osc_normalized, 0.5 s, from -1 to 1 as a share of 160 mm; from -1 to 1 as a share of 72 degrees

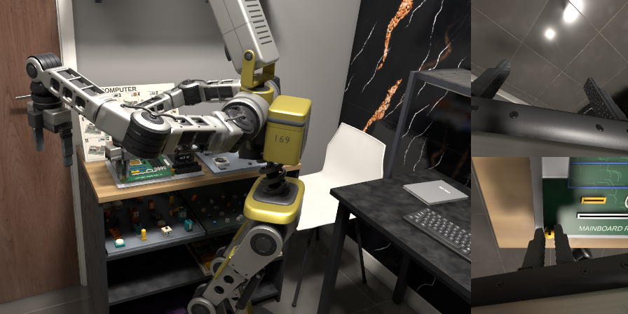R 507 -11 45, 1 0 -100, -56 -83 0, 15. L 432 444 332, 0 0 -100, -92 38 0, 110. Base. Camera -227 1270 798, 22 -88 -41, -96 -27 7

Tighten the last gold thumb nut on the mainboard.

[0.005, 0.000, -0.001, -0.001, -0.002, -0.822, 0.82, 0.000, 0.000, 0.000, 0.000, 0.000, 0.000, -1.00, 0.000, 0.000, 0.000]
